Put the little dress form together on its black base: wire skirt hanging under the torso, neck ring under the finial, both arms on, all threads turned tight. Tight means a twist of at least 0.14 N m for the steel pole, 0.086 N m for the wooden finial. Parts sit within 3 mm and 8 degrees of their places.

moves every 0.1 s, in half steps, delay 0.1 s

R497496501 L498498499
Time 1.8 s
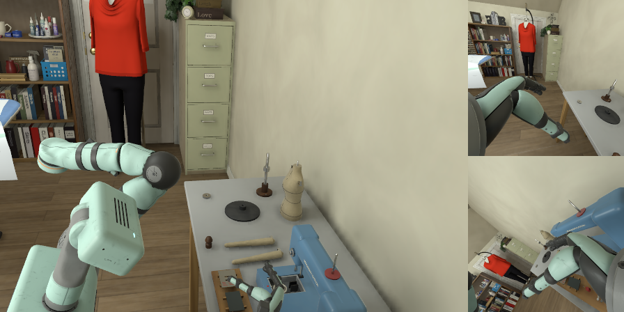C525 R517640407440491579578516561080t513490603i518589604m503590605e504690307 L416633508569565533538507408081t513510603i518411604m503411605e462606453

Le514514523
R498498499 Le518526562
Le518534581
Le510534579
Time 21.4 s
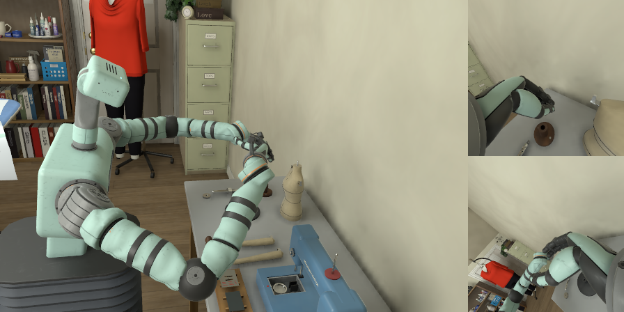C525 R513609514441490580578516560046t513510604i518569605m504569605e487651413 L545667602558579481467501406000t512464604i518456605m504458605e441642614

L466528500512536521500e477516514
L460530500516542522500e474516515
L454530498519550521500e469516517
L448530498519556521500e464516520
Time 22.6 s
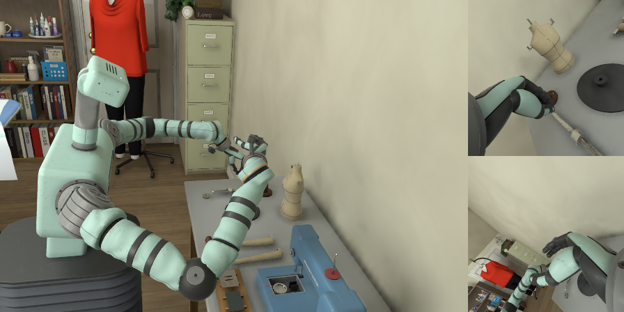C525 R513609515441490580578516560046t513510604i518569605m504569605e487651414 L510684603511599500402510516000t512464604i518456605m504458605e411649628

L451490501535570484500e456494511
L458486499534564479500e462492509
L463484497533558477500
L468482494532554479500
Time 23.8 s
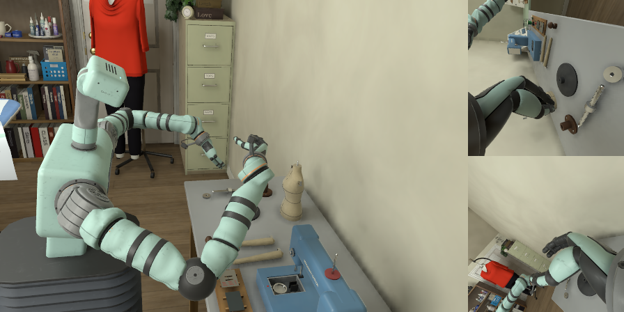C525 R513609515441490580578516560046t513510604i518569605m504569605e487651414 L495676602559578522465500594000t512464604i518456605m504458605e392643632

hold
hold
L498522499
L498550499t500502501i500498501m500496501
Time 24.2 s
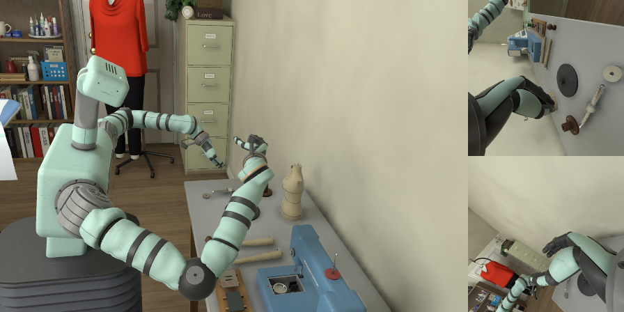C525 R513609515441490580578516560046t513510604i518569605m504569605e487651414 L495677602560577522466500594000t512464604i518456605m504458605e392644631

L498568499t500514501i500486501m500487501
L496574499502500501500t500524501i501478500m500477501
L497560497t500523500i500482499m500483500
L497540497i500487499m500486499
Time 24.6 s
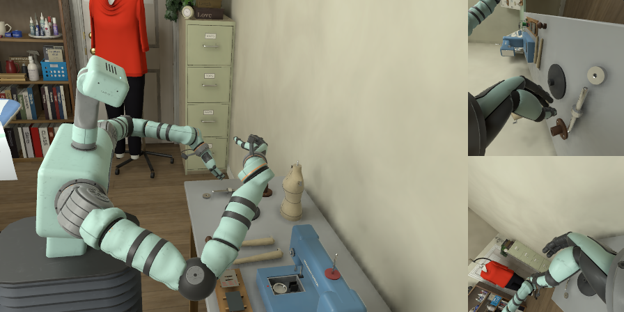C525 R513609515441490580578516560046t513510604i518569605m504569605e487651414 L495692602560577522466500594027t512480605i518440606m504441606e392654629

L499518497
hold
hold
L498496499
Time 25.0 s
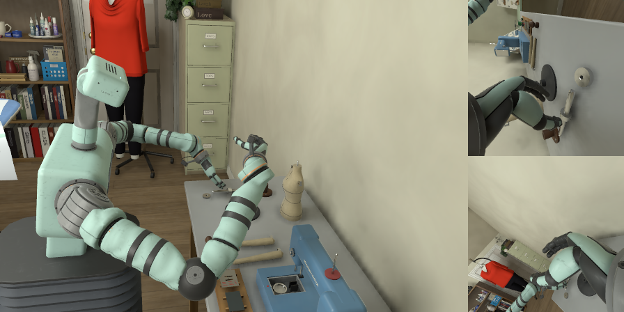C525 R513609515441490580578516560046t513510604i518569605m504569605e487651414 L495696602560577522466500594046t512490604i518431605m504431605e392656629

L500500500
L513514506
L526530510500502500500
L528536511
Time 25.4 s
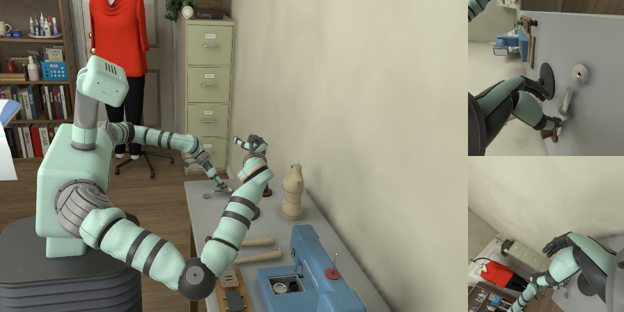C525 R513609515441490580578516560046t513510604i518569605m504569605e487651414 L498700603560577522466500594046t512490604i518431605m504431605e394659627

L527534509
L521526507
L515520505
L508510502
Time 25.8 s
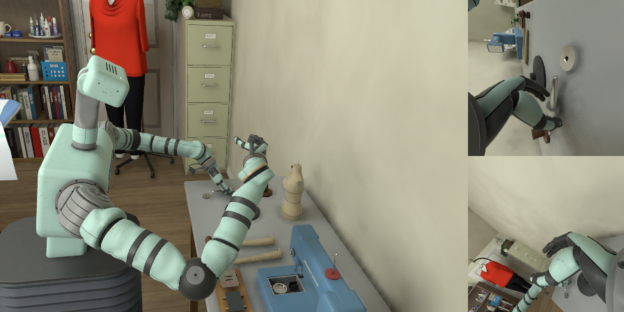C525 R513609515441490580578516560046t513510604i518569605m504569605e487651414 L503707605560577521467500594046t512490604i518431605m504431605e399665625

hold
hold
Lt501496500i500503500m500502500
Lt501494500i500505500m500505500
Li500505500
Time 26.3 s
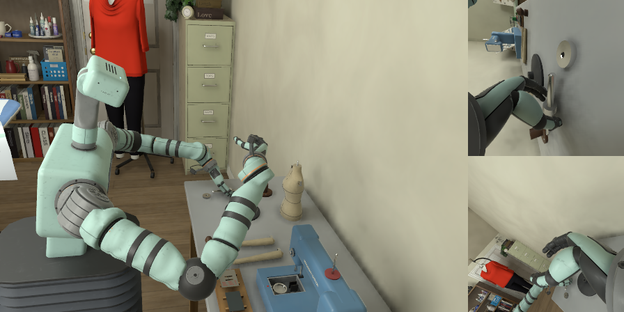C525 R513609515441490580578516560046t513510604i518569605m504569605e487651414 L504708605560577521467500594041t513487605i518434605m504433605e400665624

Lt500495500i500505500m500505500
Lt500496500i500505500m500504500
Lt500496500i500505500m500504500
Lt500496500i500505500m500504500
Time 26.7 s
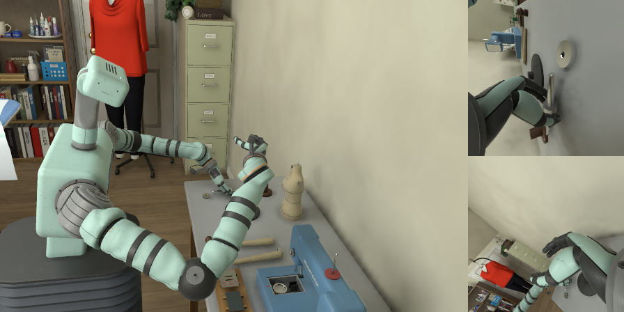C525 R513609515441490580578516560046t513510604i518569605m504569605e487651414 L504708605560577521467500594030t513482605i518440605m504439605e400665624

Lt500496500i500505500m500504500
Lt500496500i500505500m500504500
Lt500496500i499500500m500504500
Lt499500500i500499500m500504500
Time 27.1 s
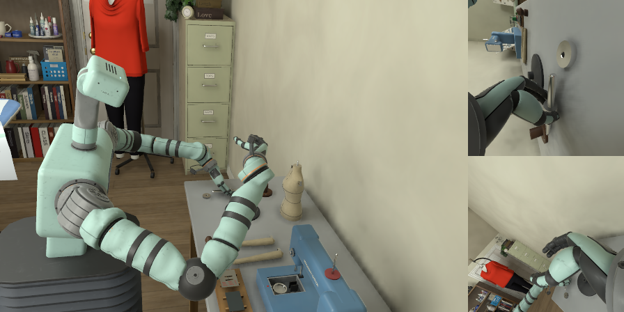C525 R513609515441490580578516560046t513510604i518569605m504569605e487651414 L504708605560577521467500594023t513479605i518444606m504443605e400665624

Lt500496499i500504499m500501500
Lt501488497i500509498m500503499
Lt501481494i499513496m500505498
Lt501481494
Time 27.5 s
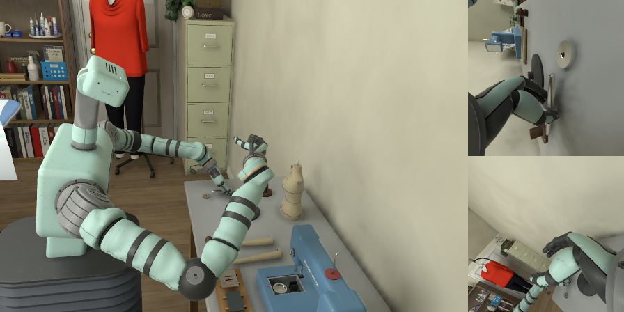C525 R513609515441490580578516560046t513510604i518569605m504569605e487651414 L504708605560577521467500594020t513477604i518445605m504444605e400665624

Li499513496m500507497
hold
hold
L499478497
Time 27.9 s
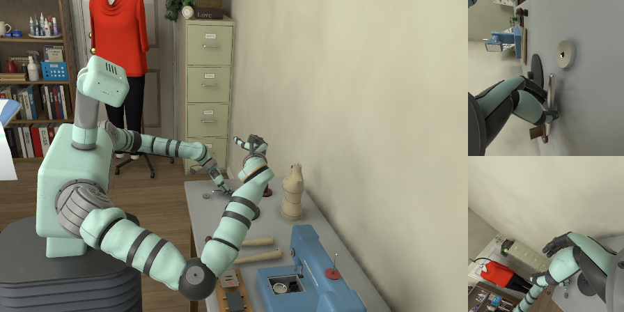C525 R513609515441490580578516560046t513510604i518569605m504569605e487651414 L504708605560577521467500594020t513477604i517445605m503444605e400665624

L499460497
L498452499
L498450499
L499450497
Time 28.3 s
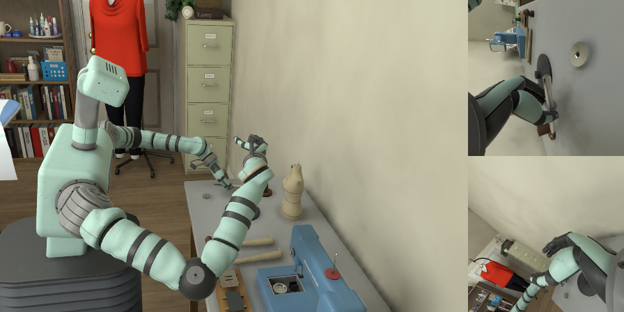C525 R513609515441490580578516560046t513510604i518569605m504569605e487651414 L504700606560577522466500594020t513477604i517445605m503445605e399662626

L499452497498500499500
L499452496496498499500
L500450494494492500500
L501456490485486500500
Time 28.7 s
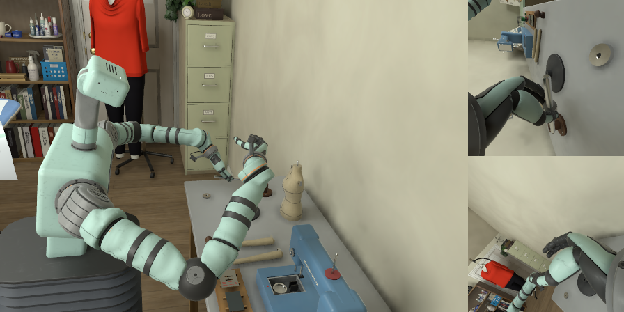C525 R513609515441490580578516560046t513510604i518569605m504569605e487651414 L504690605559578521465502594020t513477604i517445605m503445605e400656628

L504466487480480498500
L505470485477476499500
L505470485475474498500
L505470483473472498500
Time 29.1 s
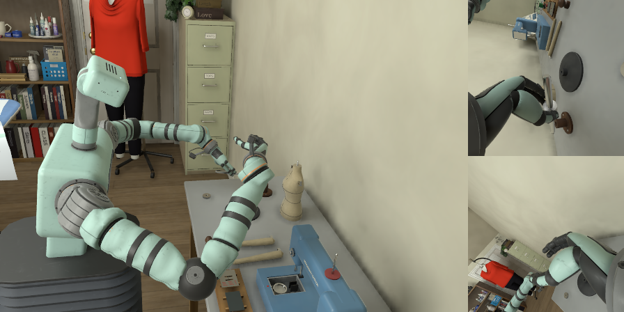C525 R513609515441490580578516560046t513510604i518569605m504569605e487651414 L505684603556581518450516585020t513477604i517445605m503445605e399653629

L505470483475472498500
L504470482475474498500
L504470482475474498500
L505470483475474498500
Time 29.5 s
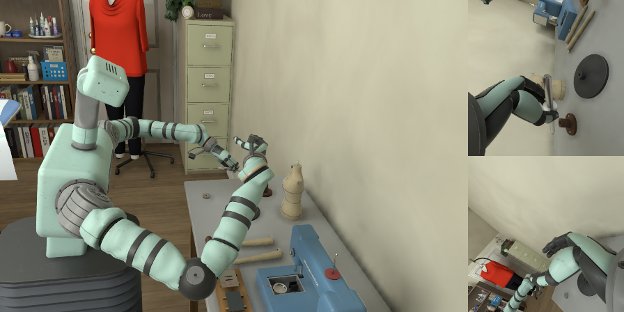C525 R513609515441490580578516560046t513510604i518569605m504569605e487651414 L507678599554583514434531569020t513477604i517445605m503445605e399652629

L505470483473474498500
L505472485473474498500
L505474485475474498500
L504476482475474498500
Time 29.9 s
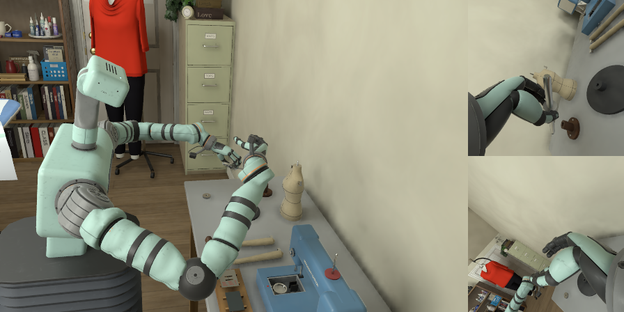C525 R513609515441490580578516560046t513510604i518569605m504569605e487651414 L509672595552585507422544544020t513477604i517445605m503445605e400657628

L504476482475472498500
L503478484475472498500e519550474
L505480483475474498500e521548473
L505482483475474498500
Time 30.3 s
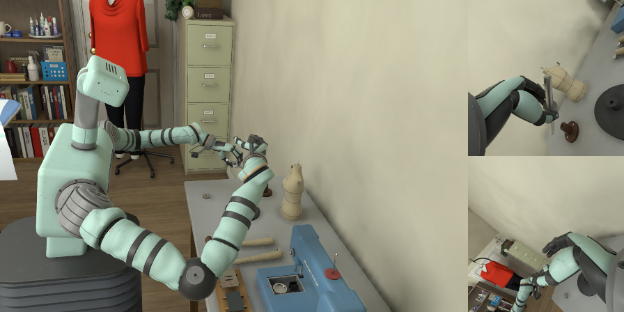C525 R513609515441490580578516560046t513510604i518569605m504569605e487651414 L510669592552585502416551521020t513477604i517445605m503445605e402664625

L504482482475474498500
L503484484475474498500
L505486485476474496500
L505488483475472498500
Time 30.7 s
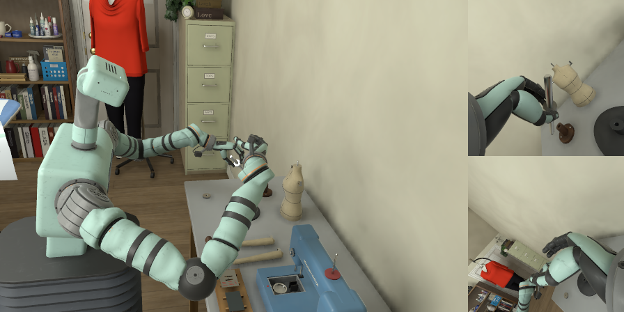C525 R513609515441490580578516560046t513510604i518569605m504569605e487651414 L511666589553585496415553494020t513477604i517445605m503445605e407672619

L504490482475472498500
L504492482475474498500
L505494485475474498500
L505496485475474498500t501481494m500505499
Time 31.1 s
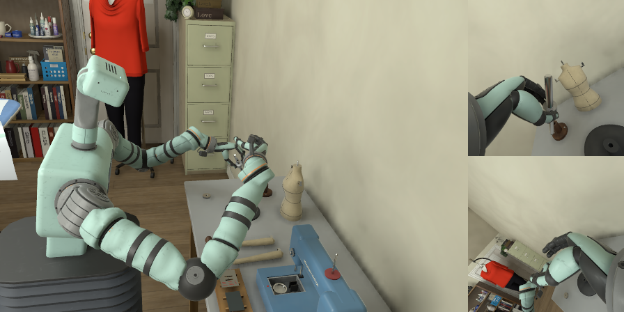C525 R513609515441490580578516560046t513510604i518569605m504569605e487651414 L513665585555583491420550467020t513477604i517445605m503445604e413680611

L503496484475474498500
L503498484475474498500
L504500482477474499500
L504502482477474499500
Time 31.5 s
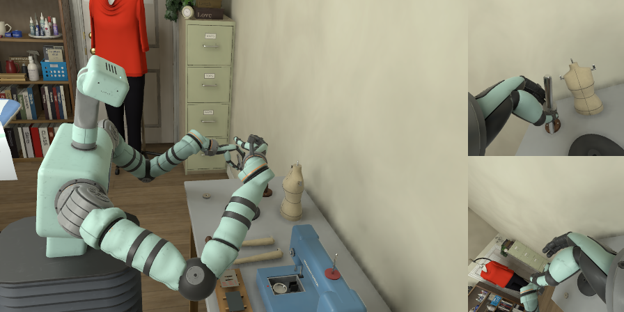C525 R513609515441490580578516560046t513510604i518569605m504569605e487651414 L514665582559580486431541440020t512477604i517445605m503444605e420688598

L504502482475474498500
L503504484475474500500
L503504484475472500500
L505504485475472498500
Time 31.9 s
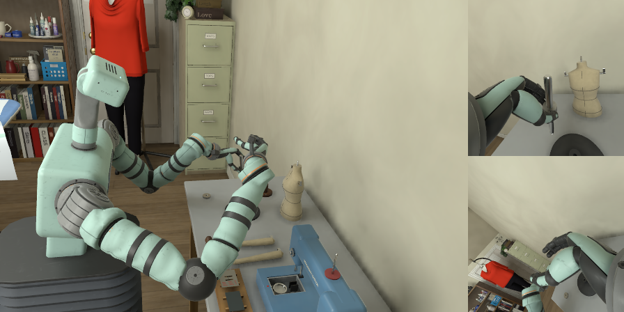C525 R513609515441490580578516560046t513510604i518569605m504569605e487651414 L516667579562577483443529423020t512477604i517445605m503444605e424692589

L505504485475474498500
L503504484475474498500e521504454
L503504484475474498500e521498473
L503502484477476499500e520494483
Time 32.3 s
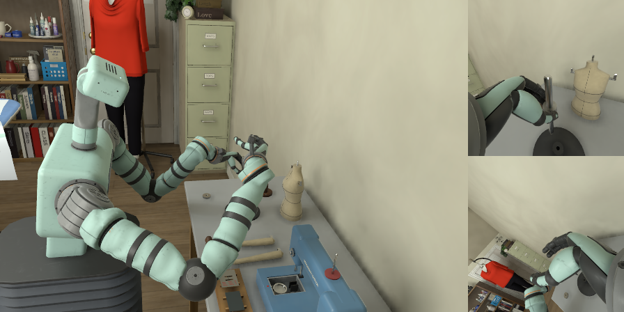C525 R513609514441490580578516560046t513510604i518569605m504569605e487651414 L517668575566573482461513409020t512477604i517445605m503444605e429695576

L502502486481478500500e518492485
L501500490485484500500e513494487
L500498494490490499500e509496492
L499498497494494500500
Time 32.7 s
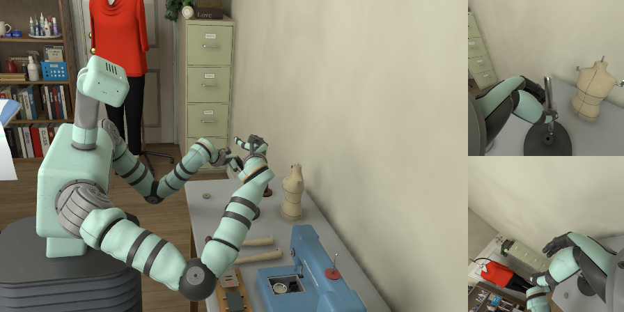C525 R513609514441490580578516560046t513510604i518569605m504569605e487651414 L518669573569570482474500403020t512477604i517445605m503444605e432694572

Lt503481494m501506497
hold
hold
hold
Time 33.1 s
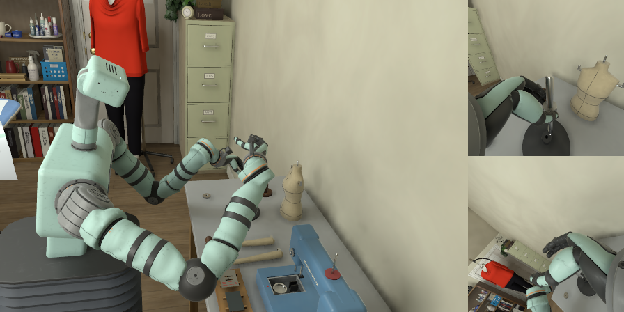C525 R514609514441490580578516560046t513510604i518569605m504569605e487651414 L519670572570570482476499403020t512477604i517445605m503444605e433694571

hold
R494494500 L497496501
hold
hold
hold
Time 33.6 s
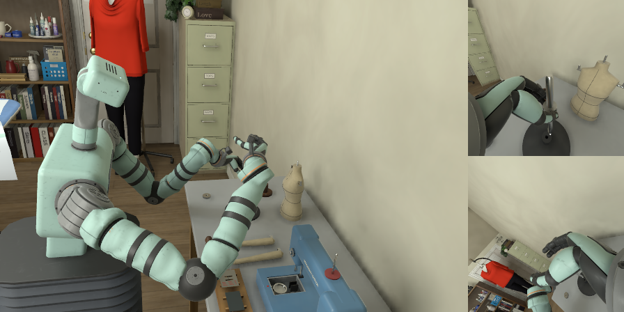C525 R513609514441490580578516560046t513510604i518569605m504569605e487651413 L519670573570570482476499403020t512477604i517445605m503444604e433694571

hold
R497494503502500507500
R498490508506498521500
R502488513511494537500e504504514
R507484519516492555500e505504516
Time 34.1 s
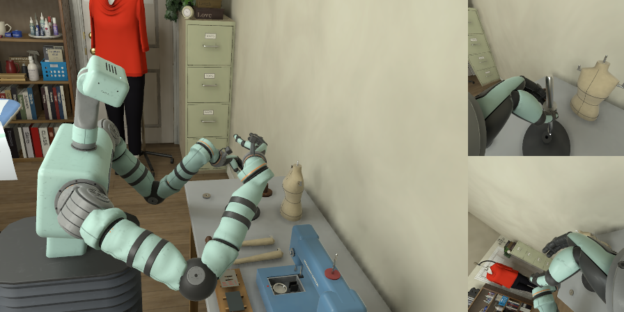C525 R513608515441481579575522562046t513510604i518569605m504569605e487651414 L519670572570570482476499403020t512477604i517445605m503444604e433694571

R512482523519490573500e506508521
R521484526519486590500e506512527
R532488531521484605500e507512532
R543498535523482619500e507512536
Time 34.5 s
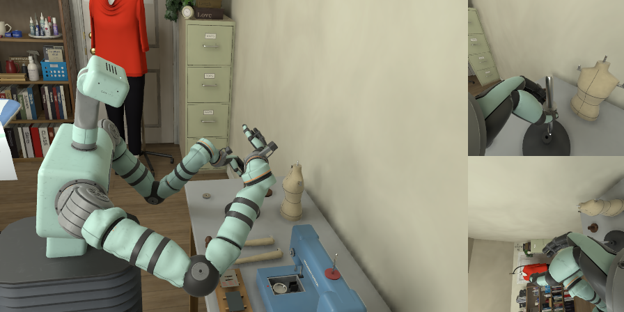C525 R520603521465434566539554575046t513510604i518569605m504569605e489653420 L519670573570570482476499403020t512477604i517445605m503444604e433694571

R552512540525478632500e507514538
R559530544525474645500e506514542
R563552552524472653500e505514544
R559574557525472659500e502512545
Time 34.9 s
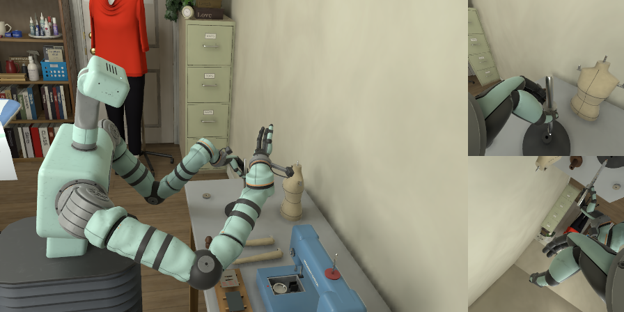C525 R533608529527420553473547584046t513510604i518569605m504569605e489655426 L519670573570570482476499403020t512477604i517445605m503444604e433694571

R551596563525474665500
R536614566526476668500 L496496501t504481494m500505499
R518628569526480668500
R499634567525486664500
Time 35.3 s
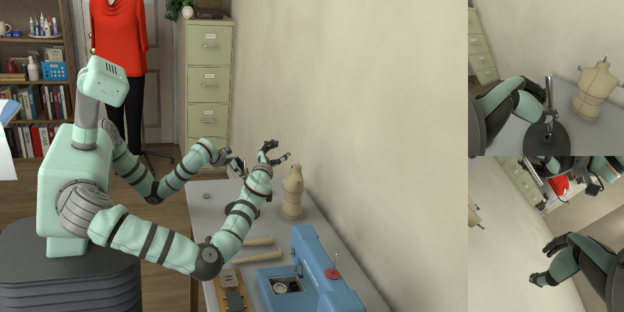C525 R546637546582499557448458574046t513510604i518569605m504569605e490659439 L518670573570570482476499403020t513477604i517445605m503444605e433694571

R480632563523492659500
R465626558521500652500e499502544
R455616549517506642500e498498539
R449602540513512630500e497498537
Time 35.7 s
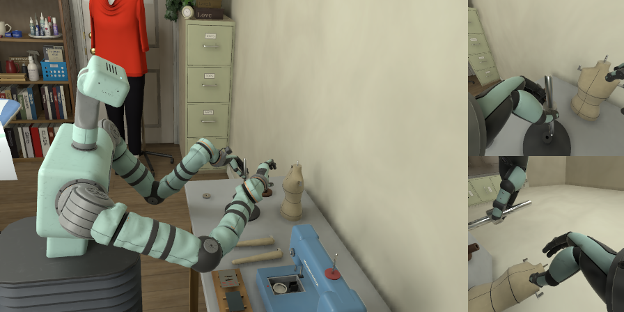C525 R539668559539566564523426563046t513510604i518569605m504569605e488661448 L518670573570570482476499403020t514477604i517445605m503445605e433694571

R445588533509516616500e497498535
R450574526506518601500e497498530
R454560519502518585500e498496527
R460546514499516567500e497496522
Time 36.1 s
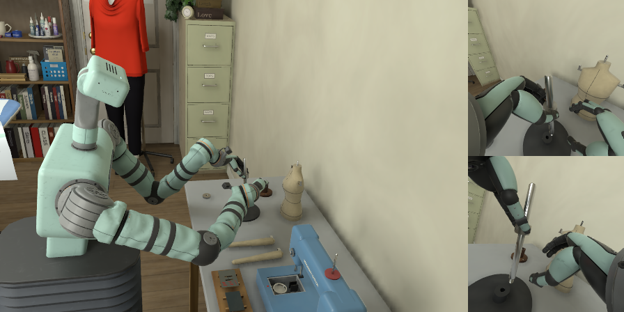C525 R526686565490575565577464553046t513510604i518569605m504569605e487662455 L518670573570570482476499403020t514477604i517445605m503445605e433694571

R468534509498514552500e498496518
R475520505499510535500e498498512
R485508501498506518500e499498508 Lt501481494i500513496
hold
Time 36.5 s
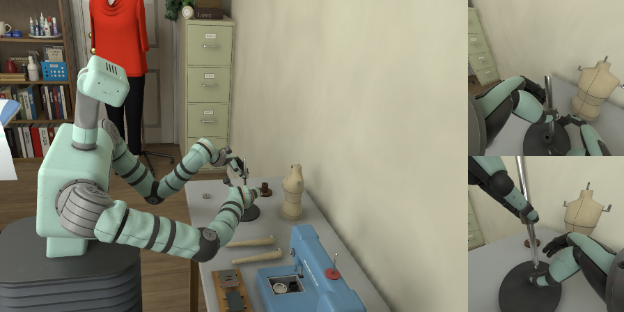C525 R521692567474570566588489547046t513510604i518569605m504569605e487662457 L518670573570570482476499403020t513477604i517445605m503445605e433694571

hold
hold
R498496499500500500500
R497500501 L499498497
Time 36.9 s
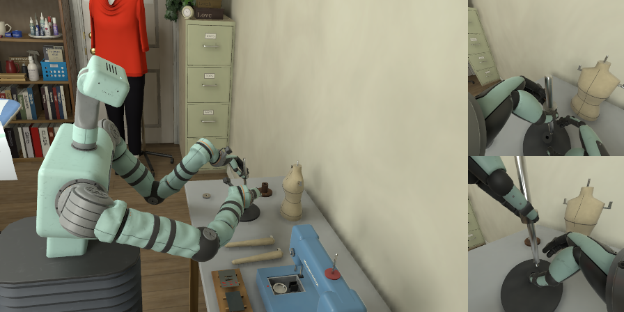C525 R521692567474570566588489547046t513510604i518569605m504569605e487662457 L518670573570570482476499403020t512477604i518445605m503444605e433694571

R493516508 L499506497505500504500e501496515
R490534518 L498514499508500509500e502494521
R489542522 L500516500508500509500e500494519
R489540520 L498514499506500508500e501494515
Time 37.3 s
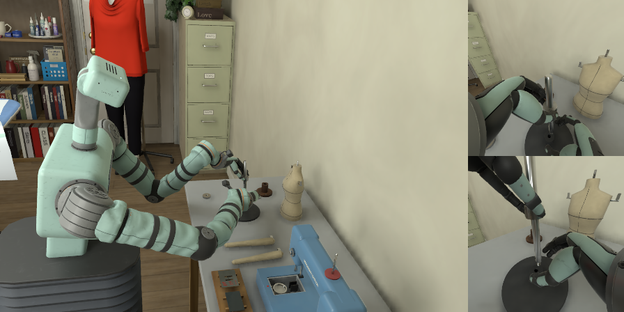C525 R520698570473570566588489547046t513510604i518569605m504569605e485663460 L519673573567573485476501403020t512477604i518445605m503444605e433693574

R493532510
R495524503
R496510499 L499494497
hold
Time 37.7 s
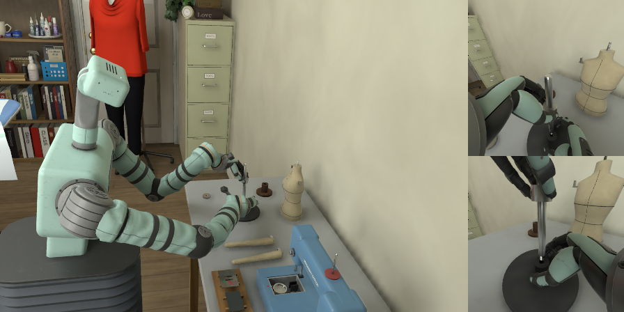C525 R519705572473570566588489547046t513510604i518569605m504569605e482666465 L519674573565575486476502403020t512477604i518445605m503444605e433693575

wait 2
Rt499500500
R497498497 L499496497
R497498495 L499496496t503482494m501506498
hold
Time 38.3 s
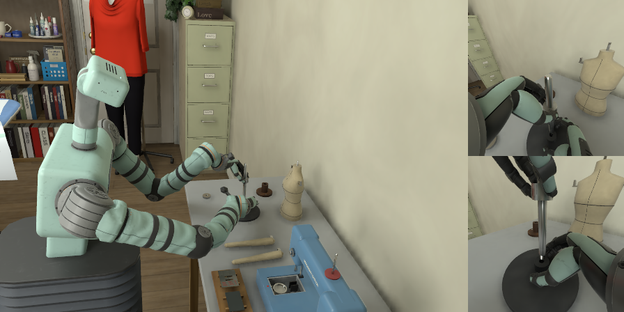C525 R519705572474570566588489547046t513510604i518569605m504569605e482666465 L519675573565575486476502403020t512477604i518445605m503444605e433693575

hold
Rt498500500m499499500
hold
R499502497
R499504497
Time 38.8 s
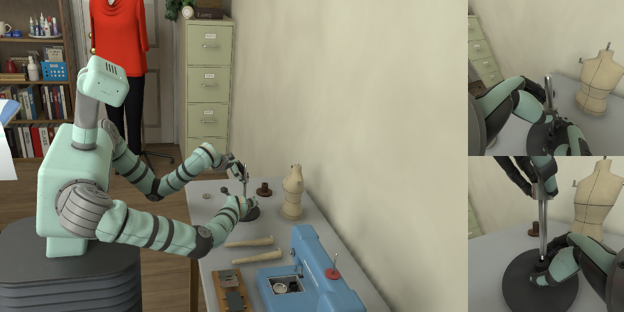C525 R519705572474570566588489547046t514510605i518569605m504569605e482666465 L519675573565575486476502403020t513477604i518445605m504444605e433693575

R497506497
Rt497500500
R499504497500500500500
Rt496500500
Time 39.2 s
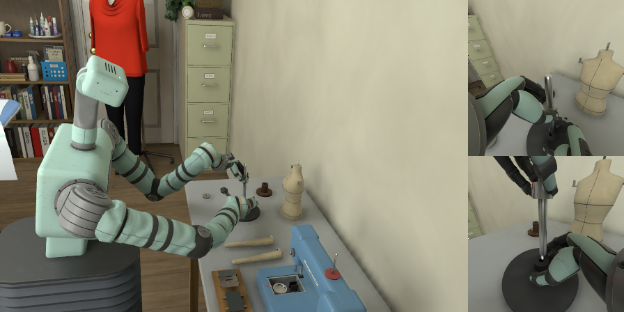C525 R519705572473570566588489547046t514510605i518569605m504569605e482666465 L519675572565575486476502403020t513477604i518445605m504444605e433693575

Rm498498500
hold
R499506497t495500500 L497496501
Rm498498500 L495498503
L496500501
Rt494500500 L498502499
